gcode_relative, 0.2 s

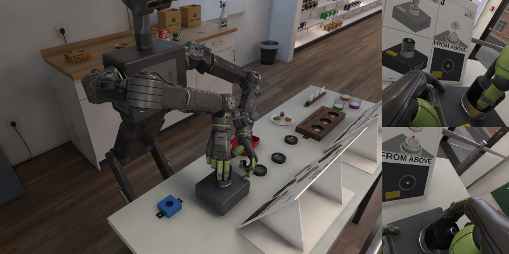R 456 -42 123, 0 0 -100, 60 -80 -1, 45, tips 14 16 124, 24 77 125, 6 77 125, -10 40 62, -21 40 56. L 459 21 75, 0 -85 -52, -100 1 -2, 55, tips 14 4 117, 15 -88 122, 6 -43 74, -10 -40 66, -21 -39 60. Base. Camera 871 -566 734, -61 57 -55, 70 72 -3

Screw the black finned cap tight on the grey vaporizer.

T1 G91 G1 X-0.3 Y0.1 Z-0.2 A-0.2 B-0.2 C-25.1 S30.9
T1 M100 (thumb) 0.0 -2.5 1.1
T1 M100 (index) 0.2 1.9 -0.1
T1 M100 (middle) -0.1 0.9 1.0
T1 M100 (ring) 0.1 0.0 -1.8
T1 M100 (little) -0.5 -0.2 -1.6
T2 G91 G1 X0.0 Y0.0 Z0.0 A0.0 B0.0 C0.0 S55.0
T2 M100 (thumb) 0.1 -1.4 -0.8
